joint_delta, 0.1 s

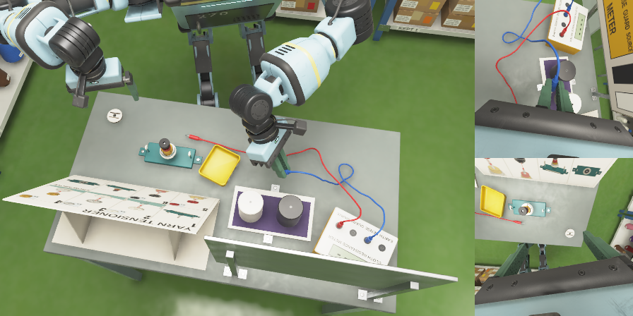R joints 152 60 -90 106 -66 112 -130, 437 -327 249, 0 0 -100, 0 -100 0, 110. L joints 143 3 -106 66 -95 90 -65, 653 52 171, 43 30 -85, 77 -61 17, 11. Torso joints 352. Camera 978 -78 1080, -38 3 -92, 15 99 -3

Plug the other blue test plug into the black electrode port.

L510480463511444490487489
